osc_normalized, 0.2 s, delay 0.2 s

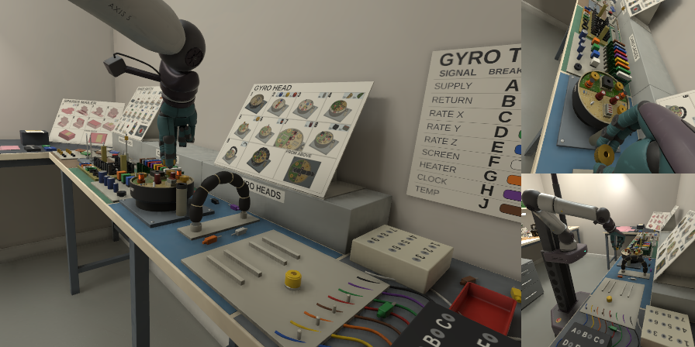R 476 -41 965, 0 0 -100, 47 88 0, 16, tips 15 30 124, 24 60 126, 6 61 125, -10 42 56, -22 41 51. Base. Camera 165 -587 1081, 72 66 -21, 68 -73 7

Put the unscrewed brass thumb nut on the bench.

[-0.039, -0.176, -0.290, 0.000, 0.000, 0.000, 0.97, 0.000, 0.000, 0.000, 0.000, 0.000, 0.000, 0.000, 0.000, 0.000, 0.000, 0.000, 0.000, 0.000, 0.000, 0.000, 0.000, 0.000, 0.000]
